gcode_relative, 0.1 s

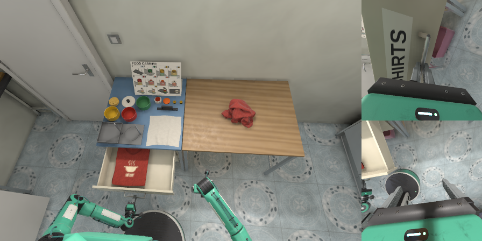R 391 -395 356, 0 0 -100, 0 -100 0, 110. L 354 107 40, 87 1 -49, -49 0 -87, 10. Base. Camera 235 -329 1625, 45 7 -89, 7 -100 -5

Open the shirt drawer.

T2 G91 G1 X-2.6 Y-0.1 Z0.0 A0.0 B0.0 C0.0 S0.5
